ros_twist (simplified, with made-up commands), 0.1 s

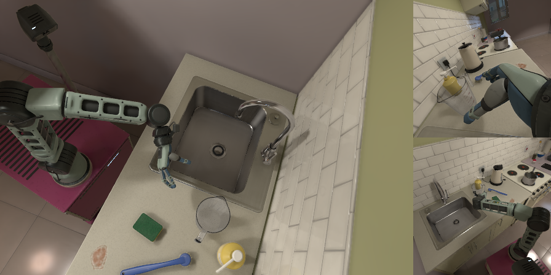R 814 87 1127, 86 0 -51, 0 -100 0, 81, tips 13 -10 103, 18 89 104, 3 90 105, -11 90 102, -24 88 86. Camera 932 -141 1997, -12 41 -90, 85 51 12

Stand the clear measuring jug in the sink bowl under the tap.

twist: {linear: {x: 0.082, y: -0.032, z: 0.020}, angular: {x: 0.05, y: 0.08, z: -0.70}}
gripper: {position: 0.081}
thumb: {thumb_x: 0.000, thumb_y: 0.000, thumb_z: 0.000}
index: {index_x: 0.000, index_y: 0.000, index_z: 0.000}
middle: {middle_x: 0.000, middle_y: 0.000, middle_z: 0.000}
ring: {ring_x: 0.000, ring_y: 0.000, ring_z: 0.000}
little: {little_x: 0.000, little_y: 0.000, little_z: 0.000}
